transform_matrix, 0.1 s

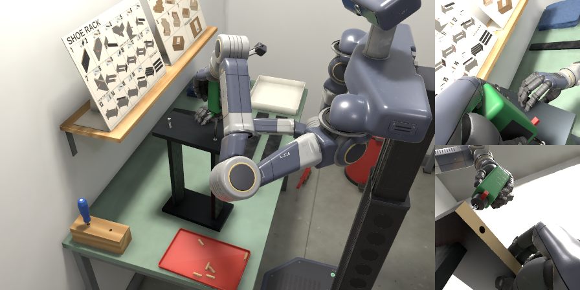R 497 38 370, 45 90 0, -1 0 100, 9, tips 14 33 124, 21 58 125, 3 58 125, -14 58 121, -29 57 110. L 433 105 522, -2 -6 -100, -73 69 -3, 35, tips 21 -22 124, 23 -75 126, 5 -70 125, -13 -64 121, -28 -68 109. Base. Camera 153 1005 1093, 23 -75 -62, -96 -30 0
right matrix: -0.895 -0.011 0.446 0.497 0.446 0.001 0.895 0.038 -0.010 1.000 0.004 0.370; gripper: 0.009; thumb: 0.014 0.033 0.124; index: 0.021 0.058 0.125; middle: 0.003 0.058 0.125; ring: -0.014 0.058 0.121; little: -0.029 0.057 0.110
left matrix: -0.688 -0.726 -0.018 0.433 -0.724 0.688 -0.057 0.105 0.054 -0.026 -0.998 0.522; gripper: 0.035; thumb: 0.021 -0.022 0.124; index: 0.023 -0.075 0.126; middle: 0.005 -0.070 0.125; ring: -0.013 -0.064 0.121; little: -0.028 -0.068 0.109
base: 0.000 0.000 0.000

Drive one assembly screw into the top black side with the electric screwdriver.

right matrix: -0.899 0.000 0.437 0.499 0.437 -0.005 0.899 0.039 0.002 1.000 0.004 0.369; gripper: 0.000; thumb: 0.020 0.080 0.096; index: 0.020 0.033 0.113; middle: 0.005 0.042 0.117; ring: -0.013 0.054 0.120; little: -0.029 0.052 0.108
left matrix: -0.718 -0.695 -0.035 0.432 -0.693 0.718 -0.055 0.104 0.063 -0.015 -0.998 0.514; gripper: 0.020; thumb: 0.011 -0.071 0.100; index: 0.021 -0.042 0.115; middle: 0.006 -0.058 0.121; ring: -0.013 -0.062 0.120
